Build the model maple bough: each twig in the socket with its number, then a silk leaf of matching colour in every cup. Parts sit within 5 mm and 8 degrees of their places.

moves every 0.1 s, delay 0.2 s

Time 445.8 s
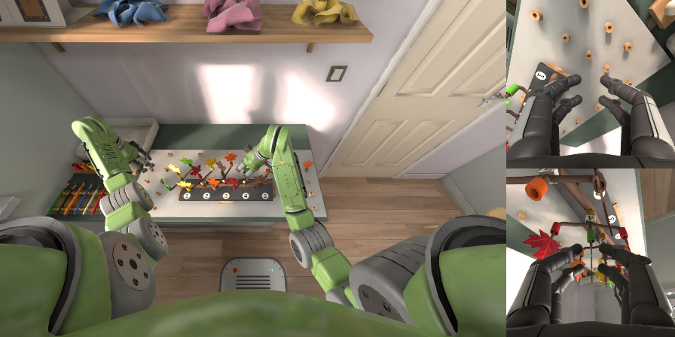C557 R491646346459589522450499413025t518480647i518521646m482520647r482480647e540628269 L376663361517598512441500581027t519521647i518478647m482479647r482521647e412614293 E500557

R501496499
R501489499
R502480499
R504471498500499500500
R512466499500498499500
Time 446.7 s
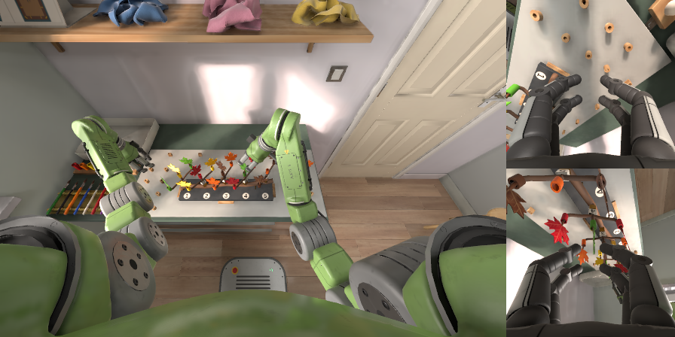C557 R496631346460589522452500412027t518479647i518521646m482522647r482478646e541621273 L376663361517598512441500581027t519521647i518478647m482479647r482521647e413614293 E500557

R556501508499493496500
R555506511499493496500
R553510514500492496500
R552514517500492495500
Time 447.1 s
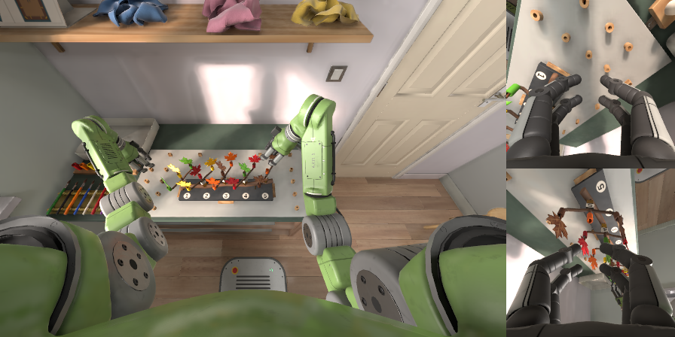C557 R518628349462591518459501409027t518479647i518521646m482522647r482478646e547614274 L376663361517598512441500581027t519521647i518478647m482479647r482521647e412614293 E500557

R550517519500492495500
R548521521499492495500
R546524522500491496500
R544528523500491496500
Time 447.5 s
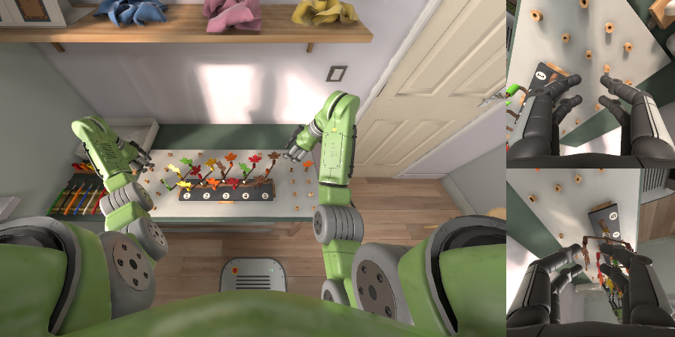C557 R539633356465593513470502404027t518479647i518521646m482522647r482478646e553609279 L376663361517598512441500581027t519521647i518478647m482479647r482521647e412614293 E500557

R541531524500492496500
R537534524500493496500
R533538524500493496500e513498526 Le500500501
R529542523500493496500
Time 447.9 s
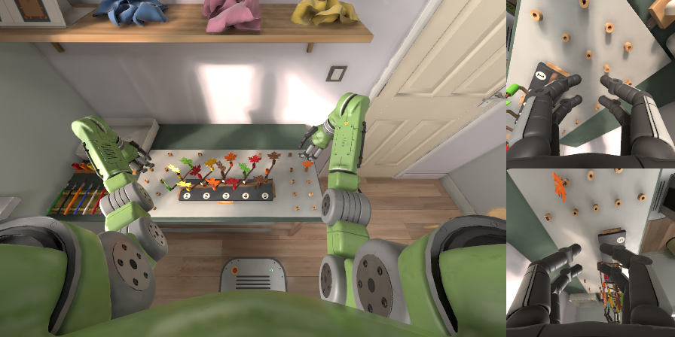C557 R557645365468595507483501401027t518479647i518521646m482522647r482478646e560607289 L376663361517598512441500581027t519521647i518478647m482479647r482521647e412614293 E500557

R525546520500493497500
R519549516500494497500
R513550512501495497500
R508548508501496498500
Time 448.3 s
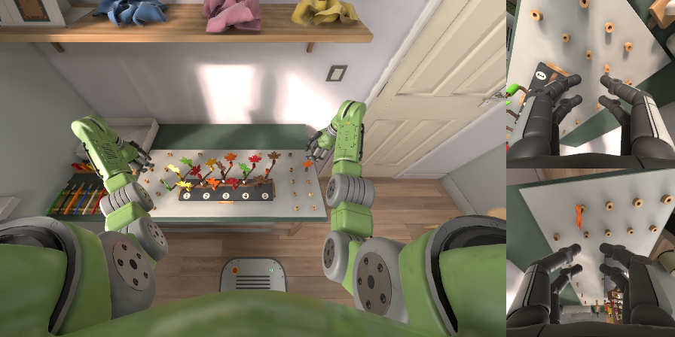C557 R570662374471596502494500400027t518479647i518521646m482522647r482478646e566607299 L376663361517598512441500581027t519521647i518478647m482479647r482521647e412614293 E500557

R503542503
R500532501
R499523499
R499514499
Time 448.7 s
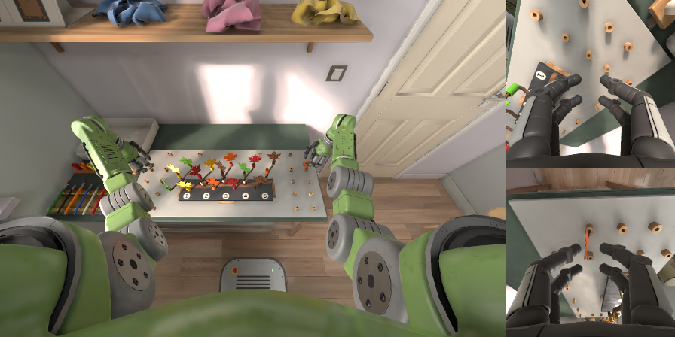C557 R574681378473596499500499400027t518479647i518521646m482522647r482478646e568609305 L376662361517598512441500581027t519521647i518478647m482479647r482521647e412614293 E500557

R500507499501500499500
hold
hold
hold
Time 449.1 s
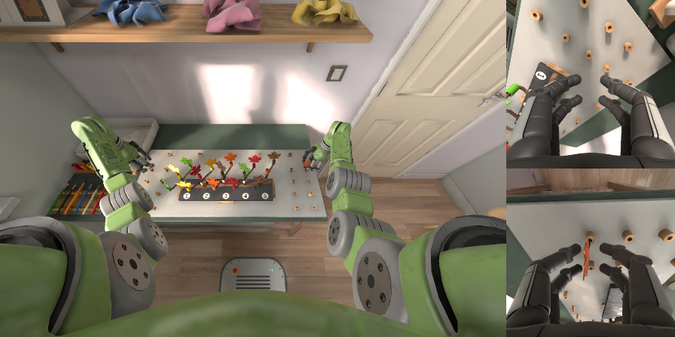C557 R574688378474597500500500400027t518479647i518521646m482522647r482478646e568611306 L376662361517598512441500581027t519521647i518478647m482479647r482521647e412614293 E500557

Rt500505500i500495500m500494500r500504500
R500499498
Rt500505500r500504500
Rt500505500i500495500m500494499r500504500
Rt500505500i500495500m500494499r500504500
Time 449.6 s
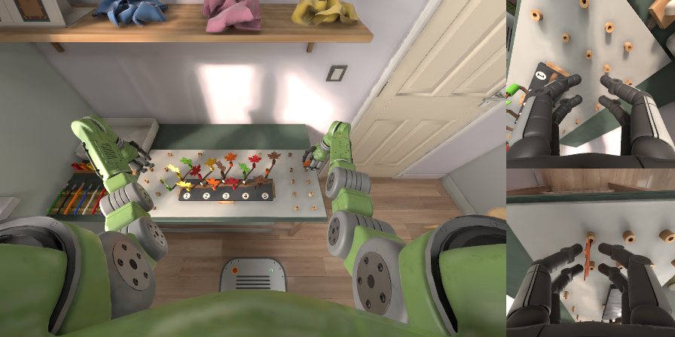C557 R574688378474597500500500400020t518482647i518518647m482518647r482481646e568611305 L376662361517598512441500581027t519521647i518478647m482479647r482521647e412614293 E500557

Rt500505500i500495500m500495500r500504500
Rt500505500i500495500m500495500r500504500
Rt500505500i500495500m500496500r500504500
Rt500505500i500495500m500495500r500504500
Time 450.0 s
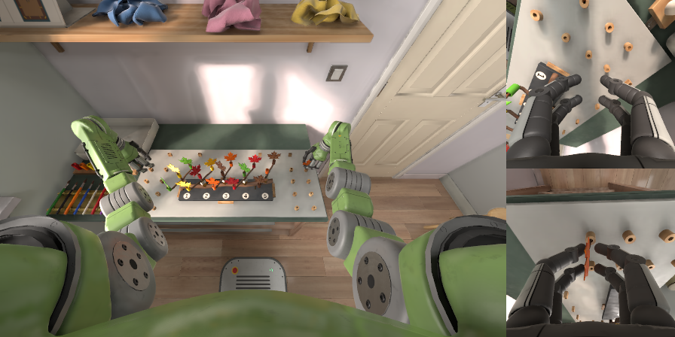C557 R574688378474597500500500400009t518488647i518513647m482512646r482485646e568611305 L376662361517598512441500581027t519521647i518478647m482479647r482521647e412614293 E500557

Rt500505500i500495500m500495500r500504500
Ri500495500r500504500
Rt500499500i500500499m500497500r500504500
R500497499t500502499i500497499m500499500r500501500
